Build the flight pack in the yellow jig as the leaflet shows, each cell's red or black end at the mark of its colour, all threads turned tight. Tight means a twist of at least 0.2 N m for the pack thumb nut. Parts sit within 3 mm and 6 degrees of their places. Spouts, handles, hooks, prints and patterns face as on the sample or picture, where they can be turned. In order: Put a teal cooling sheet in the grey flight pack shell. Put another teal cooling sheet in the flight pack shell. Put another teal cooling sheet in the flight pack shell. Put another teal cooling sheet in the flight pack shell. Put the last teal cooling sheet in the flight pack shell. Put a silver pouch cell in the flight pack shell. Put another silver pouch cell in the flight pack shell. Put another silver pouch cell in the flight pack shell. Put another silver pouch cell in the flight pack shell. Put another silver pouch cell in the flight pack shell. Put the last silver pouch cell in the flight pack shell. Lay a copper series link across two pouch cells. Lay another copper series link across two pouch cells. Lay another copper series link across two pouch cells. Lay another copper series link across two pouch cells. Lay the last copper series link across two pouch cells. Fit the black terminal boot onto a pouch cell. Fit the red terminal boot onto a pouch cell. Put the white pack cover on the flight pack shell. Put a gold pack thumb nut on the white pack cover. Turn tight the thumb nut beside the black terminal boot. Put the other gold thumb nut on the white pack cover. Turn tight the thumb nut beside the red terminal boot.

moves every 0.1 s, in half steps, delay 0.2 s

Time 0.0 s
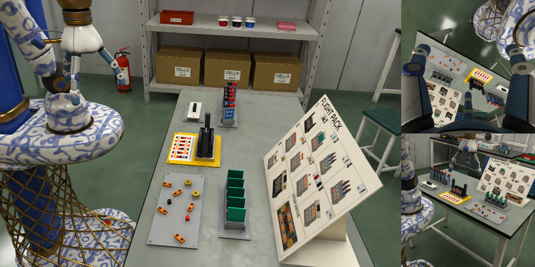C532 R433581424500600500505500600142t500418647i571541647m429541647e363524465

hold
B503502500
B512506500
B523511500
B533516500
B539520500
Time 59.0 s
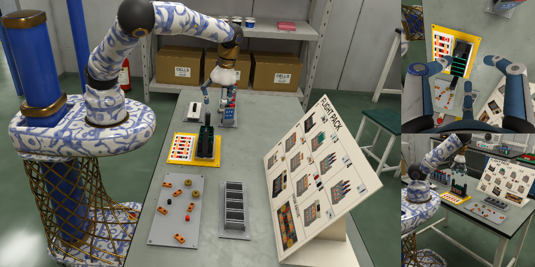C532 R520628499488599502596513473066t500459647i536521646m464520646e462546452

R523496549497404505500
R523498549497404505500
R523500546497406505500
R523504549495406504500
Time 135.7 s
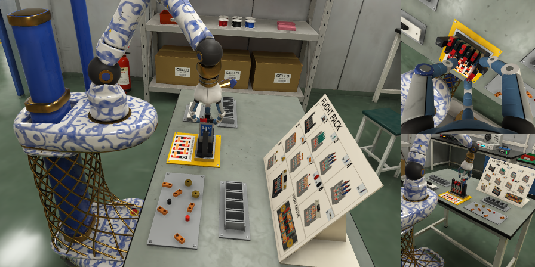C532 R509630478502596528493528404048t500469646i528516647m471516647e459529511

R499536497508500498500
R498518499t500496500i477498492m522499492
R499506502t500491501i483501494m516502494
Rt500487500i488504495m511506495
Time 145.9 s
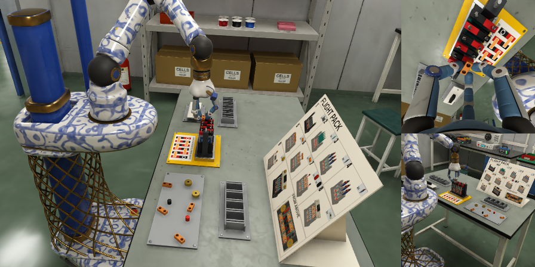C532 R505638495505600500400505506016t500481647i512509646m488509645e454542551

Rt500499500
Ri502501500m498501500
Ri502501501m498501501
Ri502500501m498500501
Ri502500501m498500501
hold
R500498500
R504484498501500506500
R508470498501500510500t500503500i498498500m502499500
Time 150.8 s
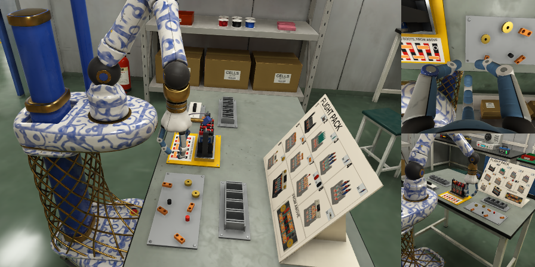C532 R485644443500600501451501413030t500477647i520511647m480512647e464531505

R479556455498472499500
R490542479498486499500
R494522494
R498508499
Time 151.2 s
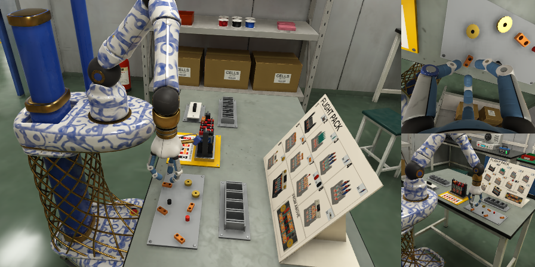C532 R480656431500600501476501403030t500477647i520511647m480512647e470537489

R500500500
hold
hold
hold
R498506499
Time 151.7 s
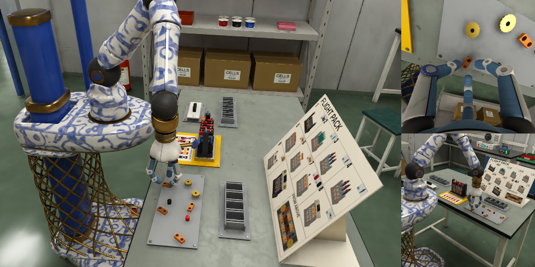C532 R479658431500600500477500403030t500477647i520511647m480512647e471538487

R499512497500498500500
R499520497
R500526500
R499522502
R500514500
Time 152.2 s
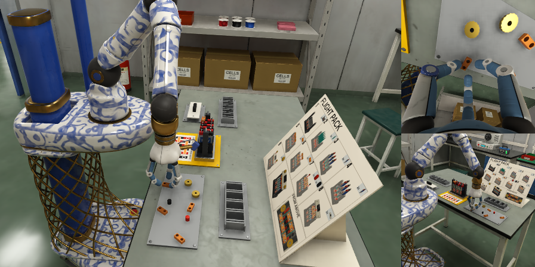C532 R479661430500600500478500402030t500477647i520511647m480512647e472540485

hold
hold
Rt500505500i496498500m505497500
hold
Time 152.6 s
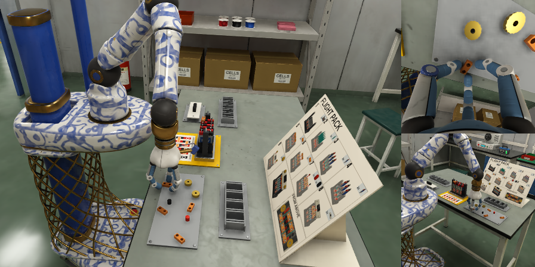C532 R479664430500600500478500402030t500477646i520512646m480512647e473541484

hold
Rt500505500i496498500m505497500
Ri497498500m501499499
Rt500505500i497498500
R500506500t500501499i499499499m504497498
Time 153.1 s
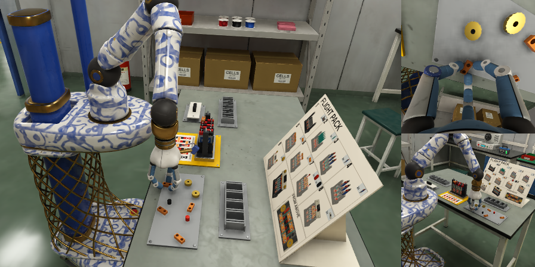C532 R479664430500600501478501402021t500482646i516510646m484509647e473541484

Rt500503498i497497498m507496497
R498504499
R500498500i498498499
R501486498m506497498
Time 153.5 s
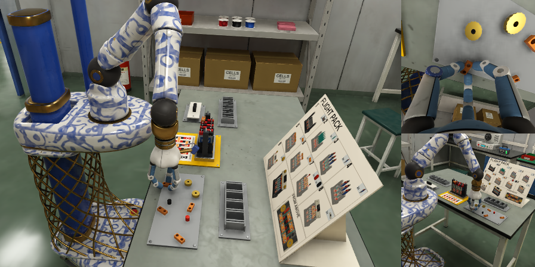C532 R479664430500600501478501402019t500483646i515509646m484509647e473541484

R501472498
R500474500
R500486500i498497499m501497499
hold
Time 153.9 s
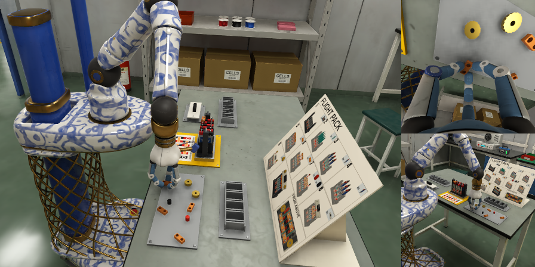C532 R479661430500600500478500402016t500483646i514509646m488508646e472540485

hold
hold
R502482504500504500500
R507462512500510500500i500497500m500497500
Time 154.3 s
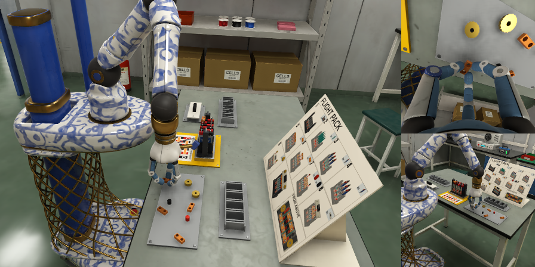C532 R479659430500600500478500402016t500483646i514509646m488508646e471539486

R514446530500522500500
R523438549502536501500
R531438566502548501500e478476581
R536442576502556501500e477480586
